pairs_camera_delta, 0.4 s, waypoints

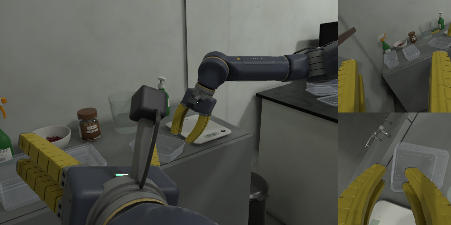R 44 78 991, -39 88 26, -81 -46 35, 31. L -98 48 381, -43 -25 87, 89 8 46, 110. Camera 1320, -5 -93 -37

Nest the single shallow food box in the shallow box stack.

R: position x=-12 y=+47 z=+28 rotation rx=+8.4 ry=+5.9 rz=-4.0 grip=-2 | L: position x=+0 y=+0 z=+0
